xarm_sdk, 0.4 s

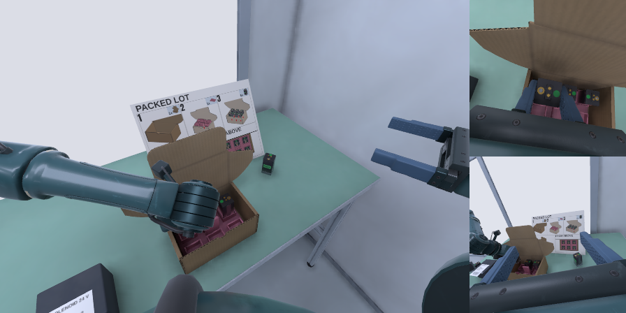R 334 -338 356, 79 61 -7, 61 -79 1, 110. L 419 43 150, 58 21 -79, 33 -95 -1, 38. Base. Camera 111 -18 572, 73 -16 -67, -21 -98 0
right.set_servo_cartesian([334.1, -338.1, 355.6, 175.7, -86.0, 41.9])
right.set_gripper_position(850)
left.set_servo_cartesian([419.4, 42.7, 149.8, -179.1, -37.9, 18.4])
left.set_gripper_position(291)
base.move(0.0, 0.0, 0.0)

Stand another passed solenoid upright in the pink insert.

right.set_servo_cartesian([334.0, -338.1, 355.6, 175.7, -86.0, 41.9])
left.set_servo_cartesian([436.5, 50.0, 90.6, -179.1, -37.9, 18.4])
left.set_gripper_position(11)
